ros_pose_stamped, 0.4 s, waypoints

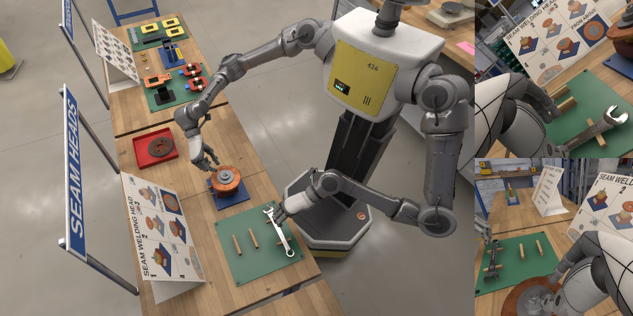R 593 -248 166, -34 48 -81, 82 58 0, 8, tips 16 33 135, 16 67 135, 7 47 80, -11 43 72. L 524 72 93, 21 -8 -97, -92 33 -23, 41, tips 14 -22 134, 25 -80 135, 6 -80 135, -11 -80 131. Base. Camera 927 370 1121, -35 -49 -80, -75 65 -7
right_pose: {position: {x: 0.5929, y: -0.2479, z: 0.1661}, orientation: {x: -0.438, y: -0.844, z: -0.142, w: 0.274}}
right_gripper: {position: 0.0078}
right_thumb: {thumb_x: 0.0157, thumb_y: 0.0333, thumb_z: 0.1346}
right_index: {index_x: 0.0165, index_y: 0.0672, index_z: 0.1354}
right_middle: {middle_x: 0.0066, middle_y: 0.0474, middle_z: 0.0803}
right_ring: {ring_x: -0.0110, ring_y: 0.0431, ring_z: 0.0716}
left_pose: {position: {x: 0.5238, y: 0.0722, z: 0.0934}, orientation: {x: -0.571, y: 0.813, z: -0.096, w: 0.064}}
left_gripper: {position: 0.0415}
left_thumb: {thumb_x: 0.0139, thumb_y: -0.0220, thumb_z: 0.1340}
left_index: {index_x: 0.0248, index_y: -0.0797, index_z: 0.1353}
left_middle: {middle_x: 0.0064, middle_y: -0.0796, middle_z: 0.1351}
left_ring: {ring_x: -0.0112, ring_y: -0.0803, ring_z: 0.1314}
base: {forward: 0.0000, left: 0.0000, turn_left: 0.000}

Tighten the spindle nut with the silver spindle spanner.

right_pose: {position: {x: 0.5932, y: -0.2477, z: 0.1661}, orientation: {x: -0.437, y: -0.844, z: -0.142, w: 0.274}}
right_gripper: {position: 0.0073}
right_thumb: {thumb_x: 0.0159, thumb_y: 0.0335, thumb_z: 0.1347}
right_index: {index_x: 0.0169, index_y: 0.0677, index_z: 0.1359}
right_middle: {middle_x: 0.0062, middle_y: 0.0465, middle_z: 0.0803}
right_ring: {ring_x: -0.0110, ring_y: 0.0431, ring_z: 0.0717}
left_pose: {position: {x: 0.5395, y: 0.0680, z: 0.0653}, orientation: {x: -0.577, y: 0.815, z: -0.052, w: -0.002}}
left_gripper: {position: 0.0310}
left_thumb: {thumb_x: 0.0145, thumb_y: -0.0324, thumb_z: 0.1328}
left_index: {index_x: 0.0248, index_y: -0.0731, index_z: 0.1352}
left_middle: {middle_x: 0.0064, middle_y: -0.0755, middle_z: 0.1350}
left_ring: {ring_x: -0.0112, ring_y: -0.0776, ring_z: 0.1313}
base: {forward: -0.0001, left: 0.0002, turn_left: 0.001}
